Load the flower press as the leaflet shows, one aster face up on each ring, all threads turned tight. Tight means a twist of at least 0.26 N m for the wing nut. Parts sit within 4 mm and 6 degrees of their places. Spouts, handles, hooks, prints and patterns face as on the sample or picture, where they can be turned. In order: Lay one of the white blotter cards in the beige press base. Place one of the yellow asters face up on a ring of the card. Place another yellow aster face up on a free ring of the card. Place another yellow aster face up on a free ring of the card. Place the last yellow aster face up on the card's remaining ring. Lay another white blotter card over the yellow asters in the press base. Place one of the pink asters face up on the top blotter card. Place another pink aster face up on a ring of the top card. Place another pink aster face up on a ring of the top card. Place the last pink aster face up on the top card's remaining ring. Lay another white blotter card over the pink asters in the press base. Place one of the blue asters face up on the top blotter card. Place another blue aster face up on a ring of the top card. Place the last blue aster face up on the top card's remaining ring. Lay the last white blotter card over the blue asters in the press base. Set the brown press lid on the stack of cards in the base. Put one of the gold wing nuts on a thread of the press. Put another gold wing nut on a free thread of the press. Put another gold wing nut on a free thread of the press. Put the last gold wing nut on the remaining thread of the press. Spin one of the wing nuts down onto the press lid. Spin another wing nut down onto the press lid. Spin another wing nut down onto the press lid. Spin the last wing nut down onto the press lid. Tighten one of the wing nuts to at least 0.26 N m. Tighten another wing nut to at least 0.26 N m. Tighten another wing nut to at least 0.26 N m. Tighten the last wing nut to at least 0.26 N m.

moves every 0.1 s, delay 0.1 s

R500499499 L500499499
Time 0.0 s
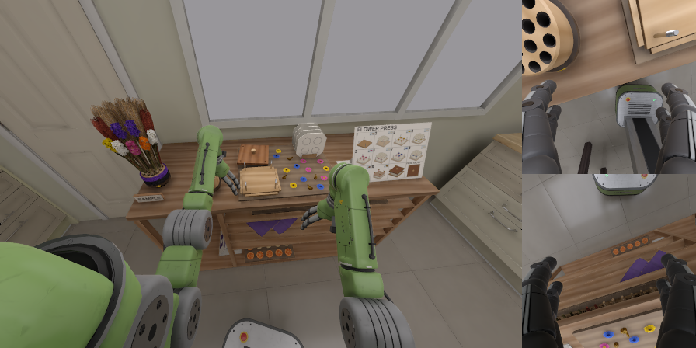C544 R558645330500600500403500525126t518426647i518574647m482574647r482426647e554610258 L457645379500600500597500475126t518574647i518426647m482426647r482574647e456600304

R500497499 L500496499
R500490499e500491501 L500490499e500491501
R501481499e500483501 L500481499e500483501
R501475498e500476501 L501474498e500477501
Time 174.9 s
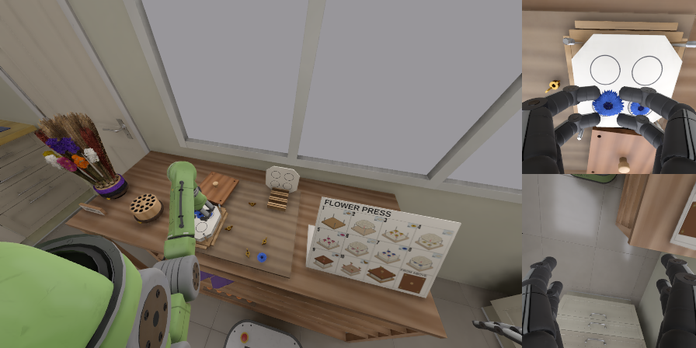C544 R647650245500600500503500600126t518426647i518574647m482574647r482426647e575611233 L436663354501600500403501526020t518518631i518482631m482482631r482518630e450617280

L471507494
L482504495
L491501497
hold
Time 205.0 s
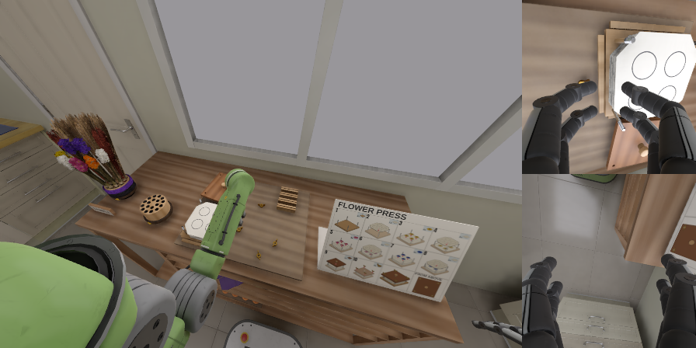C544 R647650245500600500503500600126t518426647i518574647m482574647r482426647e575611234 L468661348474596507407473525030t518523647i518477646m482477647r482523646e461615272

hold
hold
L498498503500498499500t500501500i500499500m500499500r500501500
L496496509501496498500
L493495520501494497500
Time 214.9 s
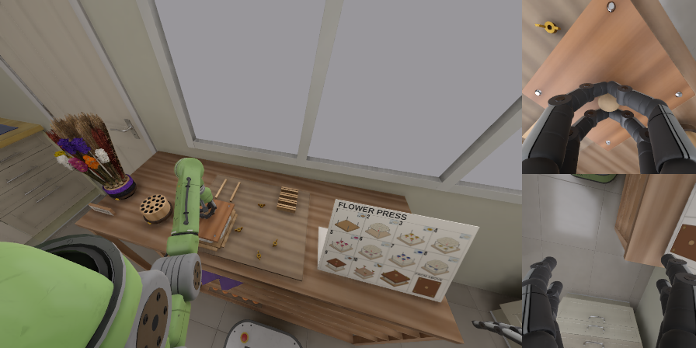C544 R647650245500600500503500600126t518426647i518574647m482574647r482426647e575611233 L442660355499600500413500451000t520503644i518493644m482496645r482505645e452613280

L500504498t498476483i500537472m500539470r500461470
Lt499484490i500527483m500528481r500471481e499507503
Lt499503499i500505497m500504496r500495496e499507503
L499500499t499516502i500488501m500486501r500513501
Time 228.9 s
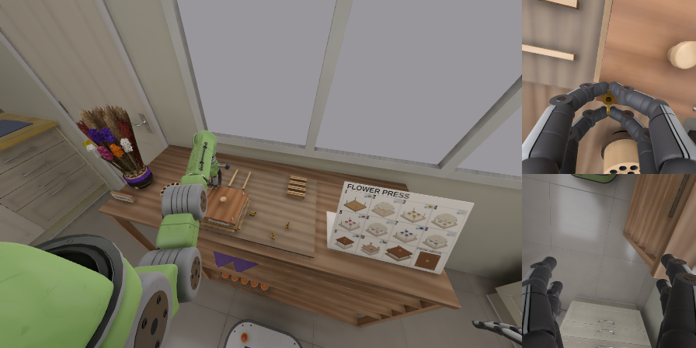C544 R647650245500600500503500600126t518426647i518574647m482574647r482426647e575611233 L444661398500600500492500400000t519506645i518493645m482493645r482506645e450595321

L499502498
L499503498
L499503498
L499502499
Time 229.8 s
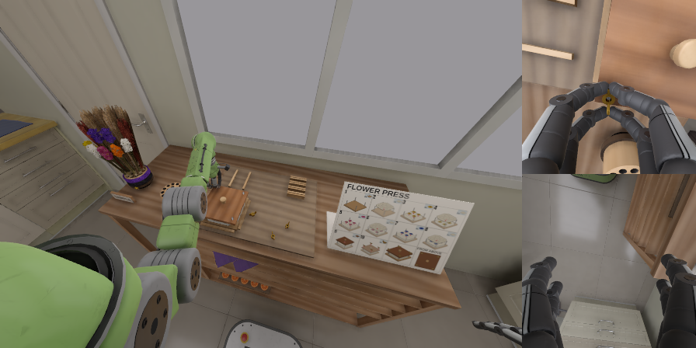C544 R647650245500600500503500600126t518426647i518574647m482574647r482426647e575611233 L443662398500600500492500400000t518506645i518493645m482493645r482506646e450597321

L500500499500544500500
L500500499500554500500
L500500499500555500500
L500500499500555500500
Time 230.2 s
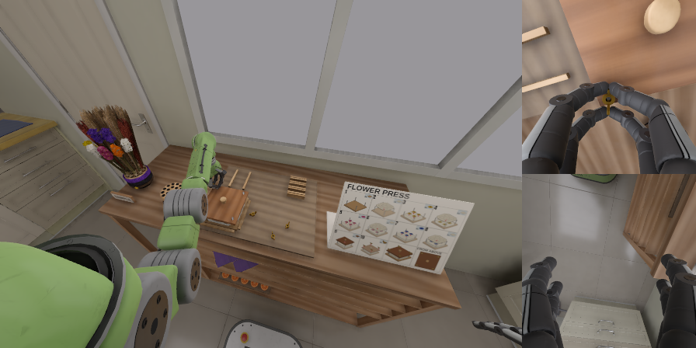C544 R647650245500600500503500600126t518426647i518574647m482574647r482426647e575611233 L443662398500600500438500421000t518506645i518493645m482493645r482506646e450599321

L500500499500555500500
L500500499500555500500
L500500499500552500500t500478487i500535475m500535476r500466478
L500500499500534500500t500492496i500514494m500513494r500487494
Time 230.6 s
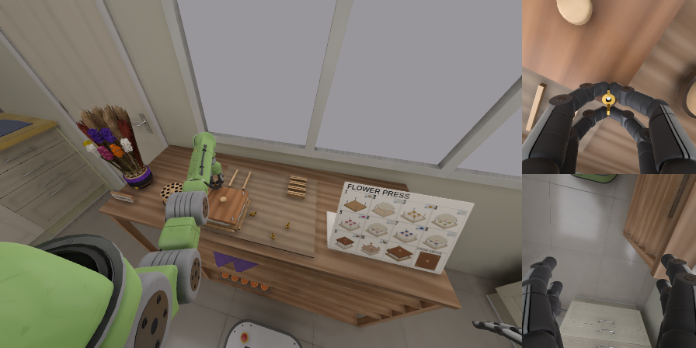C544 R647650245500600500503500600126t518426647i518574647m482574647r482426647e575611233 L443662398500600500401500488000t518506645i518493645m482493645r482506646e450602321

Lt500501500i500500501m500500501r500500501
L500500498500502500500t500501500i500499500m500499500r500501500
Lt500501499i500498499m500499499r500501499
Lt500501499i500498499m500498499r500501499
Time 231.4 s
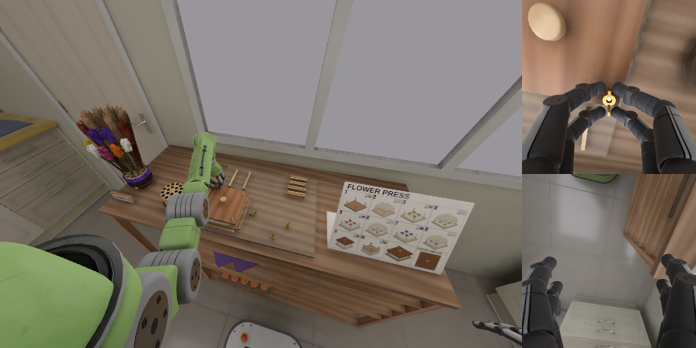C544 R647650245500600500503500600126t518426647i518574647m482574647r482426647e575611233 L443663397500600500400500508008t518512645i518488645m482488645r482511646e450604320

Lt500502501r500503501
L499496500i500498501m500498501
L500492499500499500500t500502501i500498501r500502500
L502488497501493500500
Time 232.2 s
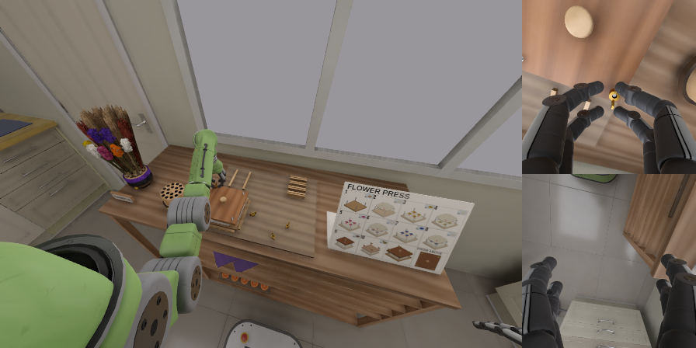C544 R647650245500600500503500600126t518426647i518574647m482574647r482426647e575611233 L446657396499600503401499490013t518514647i518486647m482486646r482515646e452604317

L542496472507461499500m500499500
L547499468507459499500
L548499468507459498500
L547500468508460497500
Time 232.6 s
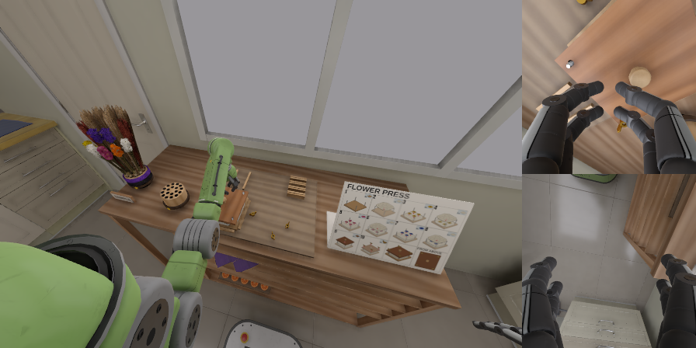C544 R647650245500600500503500600126t518426647i518574647m482574647r482426647e575611233 L464655384495599513424505435014t518515646i518485647m482485646r482515646e459610303

L547501468508460496500
L546503469509460494500
L542506472509460494500
L533515477509461493500
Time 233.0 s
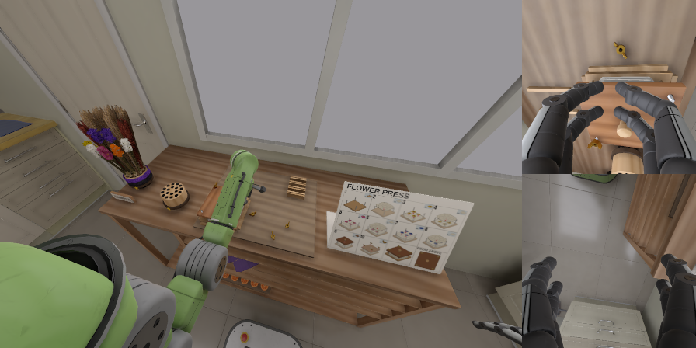C544 R647650245500600500503500600126t518426647i518574647m482574647r482426647e575611233 L481655374491597521465516408014t518515646i518485647m482485646r482515646e466613289

L523524484509463493500
L513533490509467493500
L505535495508471493500
L500529498506479495500
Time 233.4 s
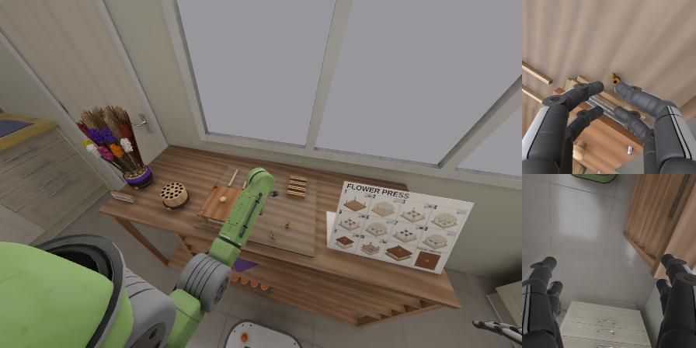C544 R647650245500600500503500600126t518426647i518574647m482574647r482426647e575611234 L492667367487595529522531408014t518515646i518485647m482485646r482515646e468617280

L499518499504487497500
L499508499503494498500
L499503499501498499500
hold
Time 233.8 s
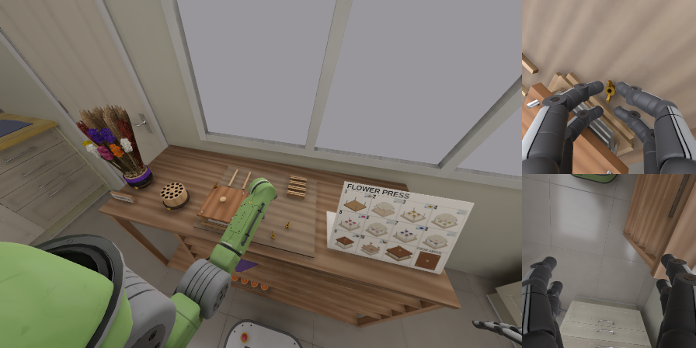C544 R647650245500600500503500600126t518426647i518574647m482574647r482426647e575611233 L492673366485594531539534415014t518515646i518485647m482485646r482515646e467620278

hold
hold
hold
L498499499
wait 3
L498501500
L498503501
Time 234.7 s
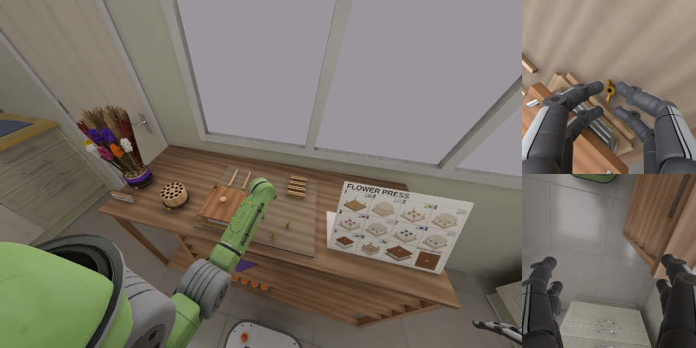C544 R647650245500600500503500600126t518426647i518574647m482574647r482426647e575611233 L492673366486594531539534414014t518515646i518485647m482485646r482515646e467620278

L497507502
L497510502500501499500
L496512502
L496511503501501500500
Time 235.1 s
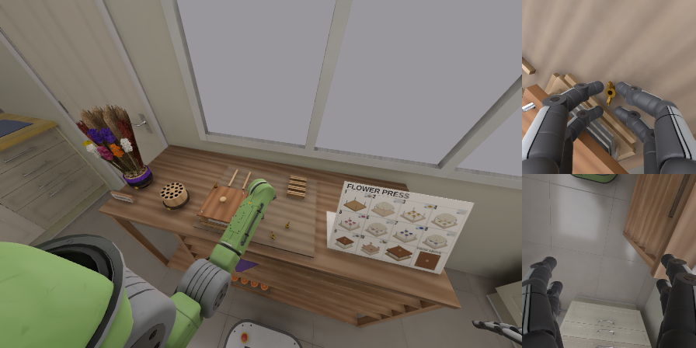C544 R647650245500600500503500600126t518426647i518574647m482574647r482426647e575611233 L492676367486594531539534414014t518515646i518485647m482485646r482515646e467621278

L497508502
L499505501
hold
hold
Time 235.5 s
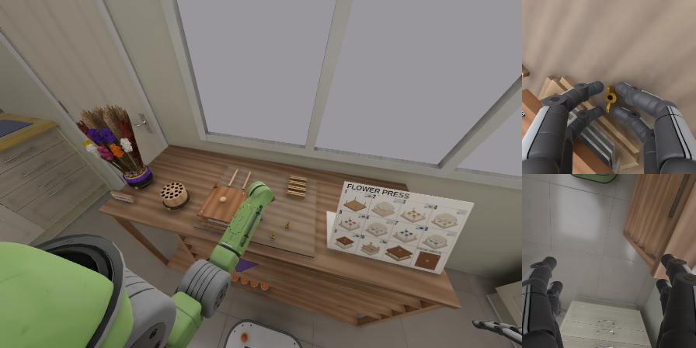C544 R647650245500600500503500600126t518426647i518574647m482574647r482426647e575611233 L491680368486594532538535414014t518515646i518485647m482485646r482515646e467622279

hold
Lt500495500i500505500m500504500r500496500e501505502
hold
Lt500495500i500505500m500504500r500495500
Lt500495500i500506500m500504500r500495500
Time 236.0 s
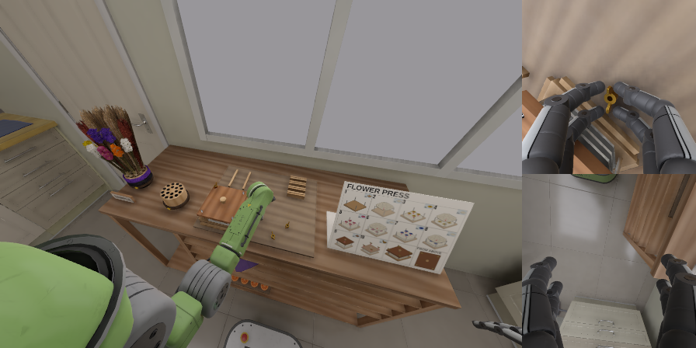C544 R647650245500600500503500600126t518426647i518574647m482574647r482426647e575611233 L491680368486594532538535414007t518512646i518488647m482487646r482512646e467623279

Lt500495500i500506500m500504500r500495500
Lt500499500i500501499m500504500r500495500
Lt500498499i500504498m500501499r500498499
Lt500486492i500522488m500519490r500481489
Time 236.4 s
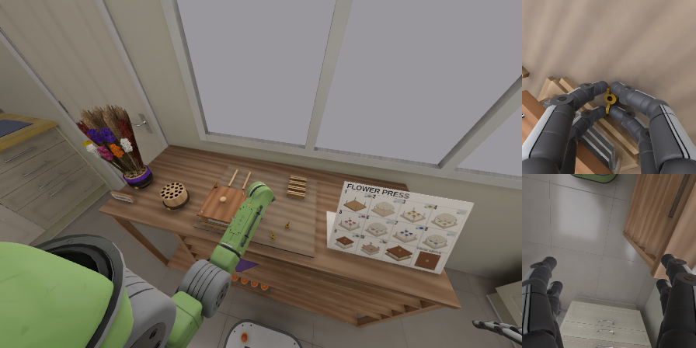C544 R647650245500600500503500600126t518426647i518574647m482574647r482426647e575611233 L491680368486594532538535414002t518509647i518491648m482490647r482509647e467623279

Lt500474484i500537475m500535477r500465476
Lt500467477i500545464m500543466r500457465
L499498499m500541468
L499495498i500543465r500459467
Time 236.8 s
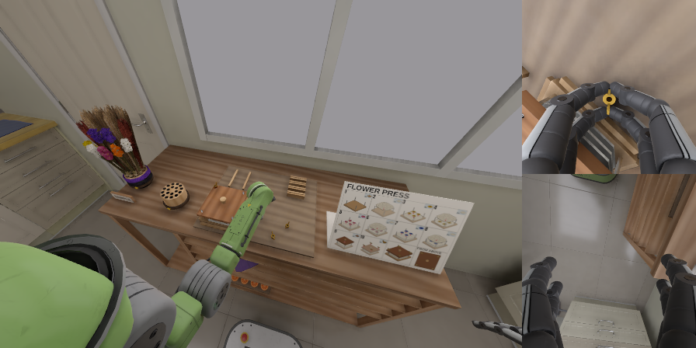C544 R647650245500600500503500600126t518426647i518574647m482574647r482426647e575611233 L491680368486594532538534414000t518507646i518494646m482493645r482506645e467623279

L500490497
L500484497499500499500
L498477498498500499500
L495470500496500498500
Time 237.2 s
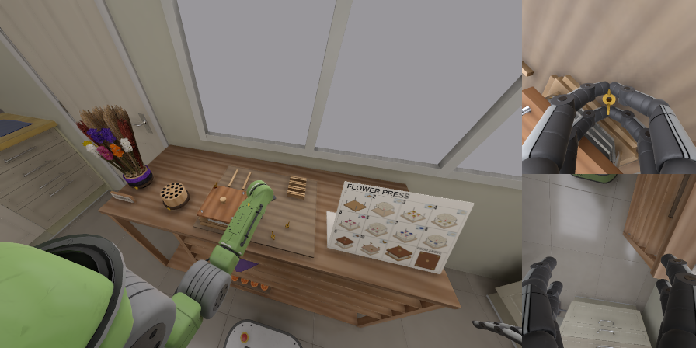C544 R647650245500600500503500600126t518426647i518574647m482574647r482426647e575611233 L491676368486594531538534414000t518506645i518494646m482493645r482506645e467622278

L488467500495500498500
L479468500494499497500
L468474498493499497500e491489507
L458483496493499497500e488495504
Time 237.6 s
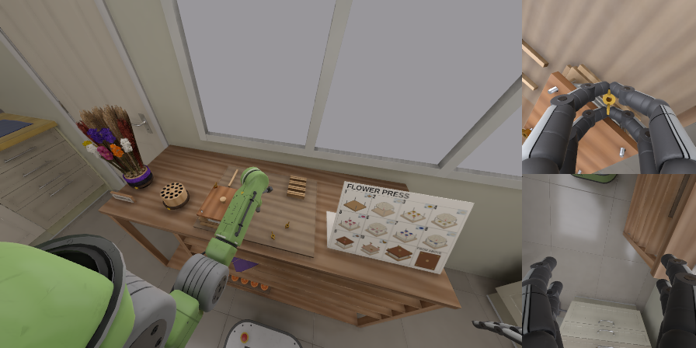C544 R647650245500600500503500600126t518426647i518574647m482574647r482426647e575611233 L487664368489596525539527412000t518506645i518494646m482493645r482506645e466616281

L450490494493499497500
L446494493493499497500
L445495493494499498500
L444496493494499498500
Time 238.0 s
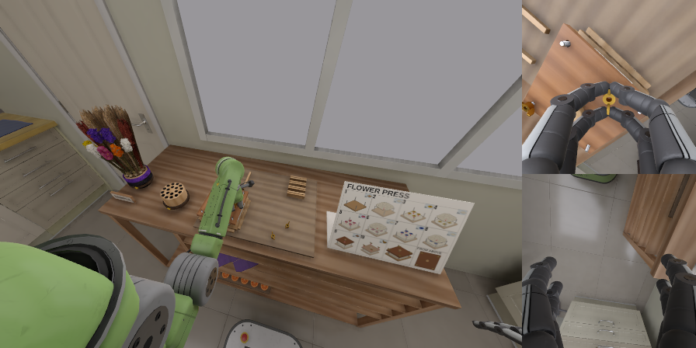C544 R647650245500600500503500600126t518426647i518574647m482574647r482426647e575610233 L468659365494599516541517410000t518506645i518494646m482493645r482506645e460614281

L444496492493500498500
L445495493494500497500
L448496493494499498500
L453496493495499498500
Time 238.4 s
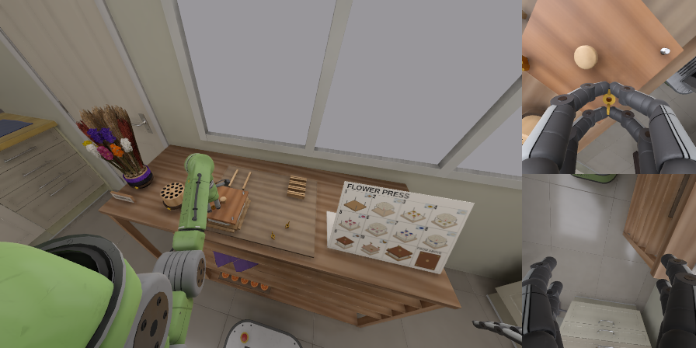C544 R647650245500600500503500600126t518426647i518574647m482574647r482426647e575611233 L446657362498600507542507409000t518506645i518494646m482493645r482506645e453611283

L462496494496500499500
L475497496497500500500
L487499498
L495499498499500500500
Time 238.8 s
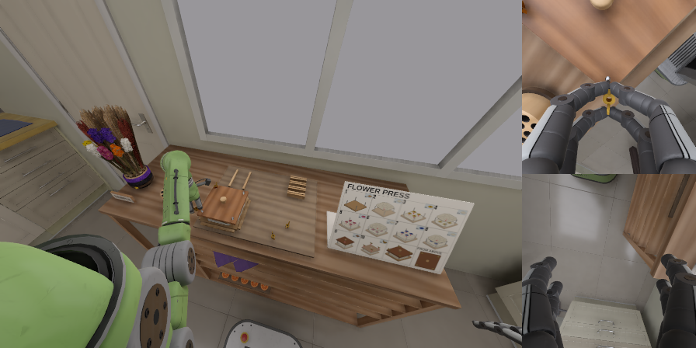C544 R647649245500600500503500600126t518426647i518574647m482574647r482426647e575610233 L430656360500600501543501410000t518506645i518494646m482493645r482506645e448608286

hold
L500499499
hold
L501500500
L503501501
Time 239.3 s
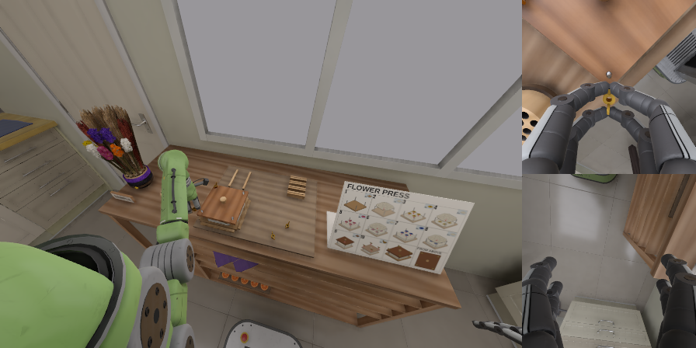C544 R647650245500600500503500600126t518426647i518574647m482574647r482426647e575611233 L429656360500600500543500410000t518506645i518494646m482493645r482506645e448608287

L506502503
L509504504
L510505504
L509507503501500501500
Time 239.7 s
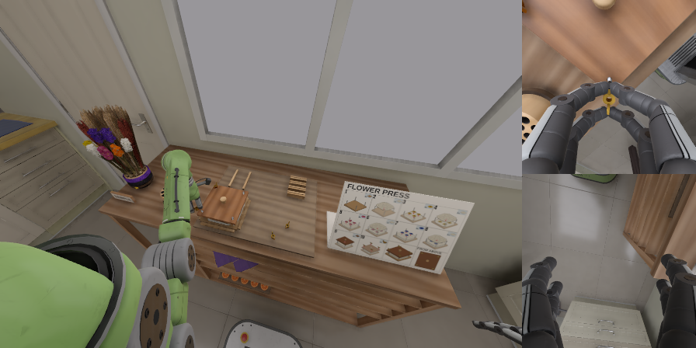C544 R647650245500600500503500600126t518426647i518574647m482574647r482426647e575611233 L431656361500600500543500409000t518506645i518494646m482493645r482506645e448608288

L506507502
L503508500
L501507500
L500506499
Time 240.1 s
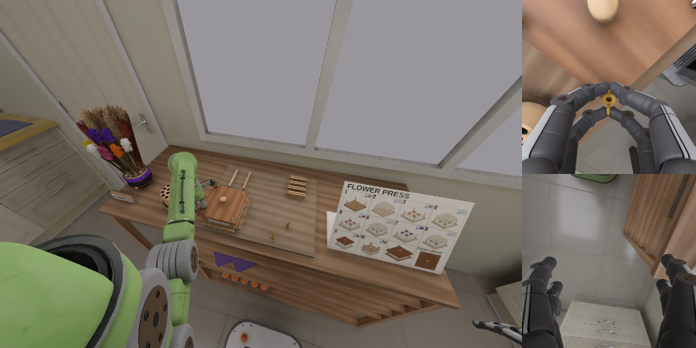C544 R647650245500600500503500600126t518426647i518574647m482574647r482426647e575611233 L434660363499600500543501410000t518506645i518494646m482493645r482506645e449610288

L499504499
L499503499
Li500543466r500459466
hold
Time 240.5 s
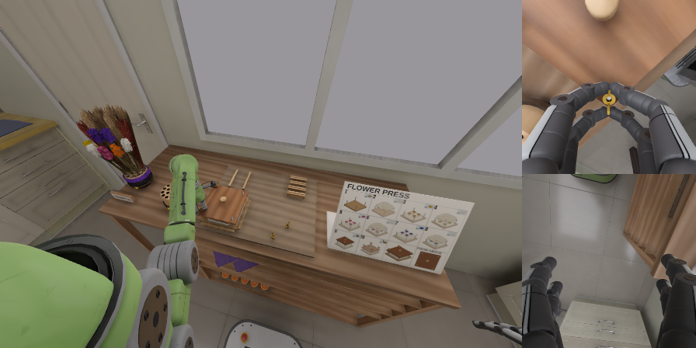C544 R647650245500600500503500600126t518426647i518574647m482574647r482426647e575611233 L434662362499600500542501409000t518507645i518494645m482493645r482506645e449611287

Le499509504
hold
Le499507503
Le499505503
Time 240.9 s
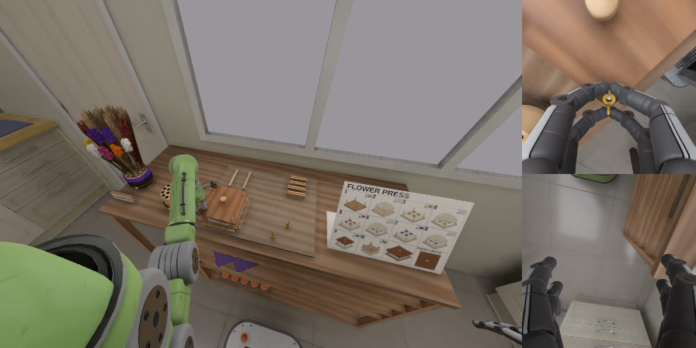C544 R647650245500600500503500600126t518426647i518574647m482574647r482426647e575611234 L434662363500600501543501409000t518507645i518494645m482493645r482506645e449612288

hold
hold
L500501499499521500500i500542467
L500501499499543500500
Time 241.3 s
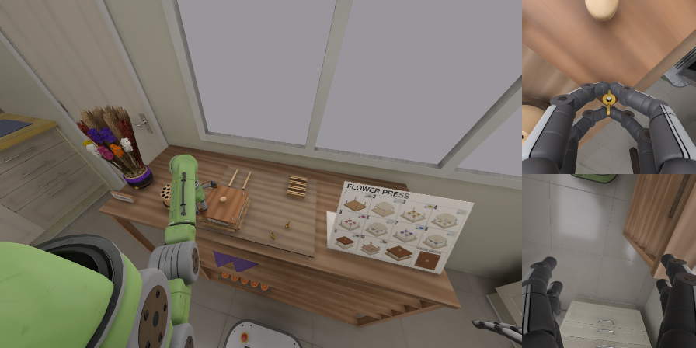C544 R647650245500600500503500600126t518426647i518574647m482574647r482426647e575611234 L434662363500600501540501409000t518506645i518494645m482493645r482506645e449612288

L500501500500554500500
L500501500500555500500
L500501499500556501500
L500501500500556501500
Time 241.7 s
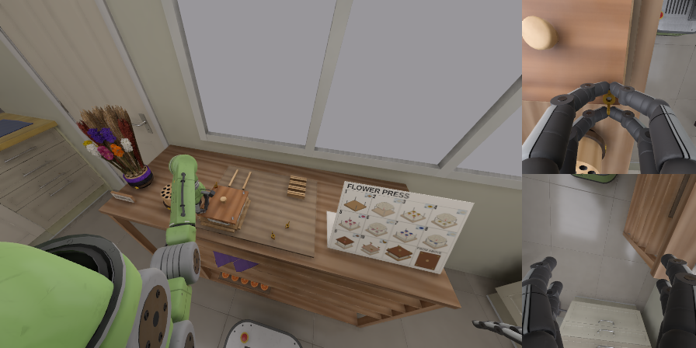C544 R647650245500600500503500600126t518426647i518574647m482574647r482426647e575611234 L434662363500600500467501405000t518506645i518494645m482493645r482506645e449615289

L500501500500556501500
L500501500499552500500t500475485i500534478m500532479r500466477
L500501500500533500500t500491496i500513495m500512495r500487494
L500501500500514500500t500501500i500500501m500500501r500500501
